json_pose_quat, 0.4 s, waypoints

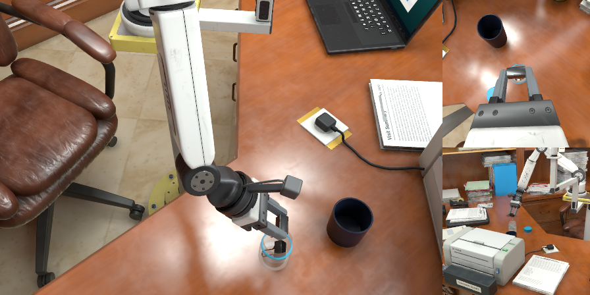R 489 272 148, 0 69 -72, 100 0 0, 31. Camera 808 212 778, -59 -7 -80, -11 99 0
{"arm": {"position": [0.489, 0.272, 0.148], "rotation": [0.263, -0.657, -0.656, -0.262], "gripper": 0.031}}

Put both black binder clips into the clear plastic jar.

{"arm": {"position": [0.488, 0.273, 0.117], "rotation": [0.262, -0.658, -0.656, -0.261], "gripper": 0.000}}
